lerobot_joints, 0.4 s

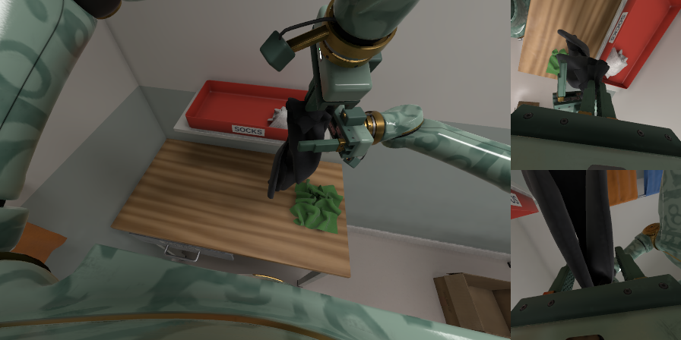R joints 71 43 -85 96 -28 61 66, 395 -17 1278, -28 96 -1, -96 -28 1, 63. L joints 113 5 -86 101 -135 125 156, 397 -24 1352, 41 11 -90, 88 23 43, 5. Torso joints 527. Base. Head 11 54. Camera 92 14 1554, 57 12 -81, 20 -98 0
{"right_j1.pos": 70.7, "right_j2.pos": 42.6, "right_j3.pos": -84.8, "right_j4.pos": 96.5, "right_j5.pos": -27.6, "right_j6.pos": 60.9, "right_j7.pos": 65.9, "right_grip.pos": 57, "left_j1.pos": 112.6, "left_j2.pos": 5.3, "left_j3.pos": -86.5, "left_j4.pos": 101.3, "left_j5.pos": -135.4, "left_j6.pos": 124.6, "left_j7.pos": 155.5, "left_grip.pos": 5, "t1.pos": 526.7, "forward.pos": 0.0, "left.pos": 0.0, "turn_left.pos": 0.0, "pan.pos": 11.4, "tilt.pos": 54.4}

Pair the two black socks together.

{"right_j1.pos": 70.7, "right_j2.pos": 42.4, "right_j3.pos": -84.9, "right_j4.pos": 96.7, "right_j5.pos": -27.5, "right_j6.pos": 60.3, "right_j7.pos": 66.2, "right_grip.pos": 57, "left_j1.pos": 112.6, "left_j2.pos": 5.3, "left_j3.pos": -86.5, "left_j4.pos": 101.4, "left_j5.pos": -135.4, "left_j6.pos": 124.6, "left_j7.pos": 155.5, "left_grip.pos": 6, "t1.pos": 526.7, "forward.pos": -0.1, "left.pos": 0.0, "turn_left.pos": 0.0, "pan.pos": 11.4, "tilt.pos": 54.3}
